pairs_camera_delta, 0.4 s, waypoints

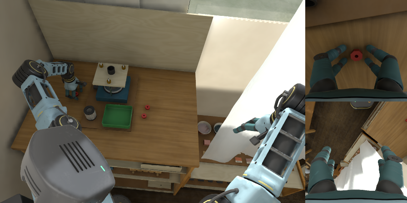R 310 129 633, -5 57 82, -51 -72 46, 112, tips 19 -66 131, 19 66 131, -19 66 131, -19 -66 131. L -455 -46 1261, -5 57 82, -21 80 -56, 44, tips 19 30 131, 19 -30 131, -19 -31 131, -19 30 131. Base. Camera 1052, 5 -56 -82

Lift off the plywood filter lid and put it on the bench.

R: position x=+0 y=+0 z=+0 rotation rx=+0.1 ry=+0.0 rz=+0.0 | L: position x=+21 y=-83 z=-117 rotation rx=-0.3 ry=+4.0 rz=+6.2 grip=-1 thumb thumb_x=+0 thumb_y=+0 thumb_z=-1 index index_x=+0 index_y=+0 index_z=+0 middle middle_x=+0 middle_y=-1 middle_z=+0 ring ring_x=+0 ring_y=+0 ring_z=+0 | base forward=+0 left=+0 turn_left=+0.0
